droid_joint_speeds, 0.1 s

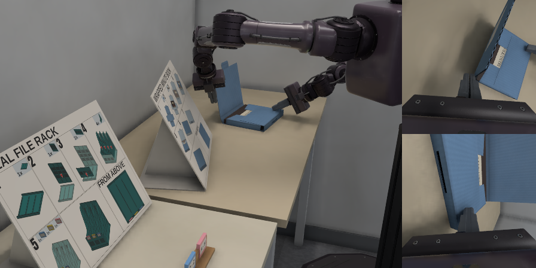R joints 85 31 -127 107 5 -44 12, 537 11 36, 73 41 -55, 48 27 83, 0. L joints 97 57 -111 84 -49 21 85, 591 272 94, 24 -43 -87, -63 -75 19, 1. Torso joints 648. Base. Camera -880 1313 650, 77 -52 -36, -55 -84 3

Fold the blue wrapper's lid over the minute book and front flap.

[0.03, 0.02, 0.04, 0.05, -0.07, -0.02, 0.03, 0.95, 0.53, 0.10, -0.17, 0.42, -0.15, 0.09, -0.47, 0.95, -0.020, 0.000, 0.000, 0.00]
